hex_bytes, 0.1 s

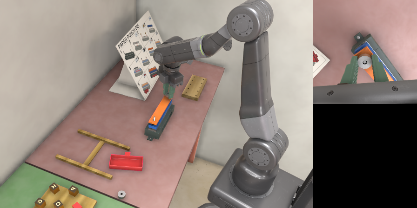R 109 805 1017, 0 100 0, 60 0 -80, 24. Base. Camera 908, 5 65 76, 100 -7 0

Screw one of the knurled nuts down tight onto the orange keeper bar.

8008008008017FF8D1FE2800800800
